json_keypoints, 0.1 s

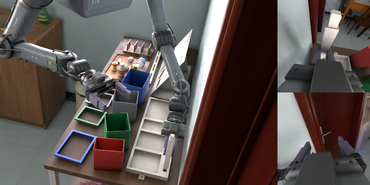R 438 -246 1194, 100 0 -4, 0 -100 0, 94. L 547 -44 902, 49 -71 -50, -82 -57 0, 21. Base. Camera 1013 -750 1797, -55 59 -59, 68 73 9
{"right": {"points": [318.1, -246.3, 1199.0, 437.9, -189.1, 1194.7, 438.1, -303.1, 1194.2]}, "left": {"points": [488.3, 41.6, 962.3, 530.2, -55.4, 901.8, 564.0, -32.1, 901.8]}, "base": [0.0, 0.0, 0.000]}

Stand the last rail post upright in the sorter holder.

{"right": {"points": [318.2, -246.4, 1199.0, 438.0, -189.1, 1194.7, 438.2, -303.1, 1194.3]}, "left": {"points": [488.6, 41.7, 961.6, 538.7, -49.7, 901.0, 556.3, -37.5, 901.0]}, "base": [-0.2, -0.1, 0.000]}
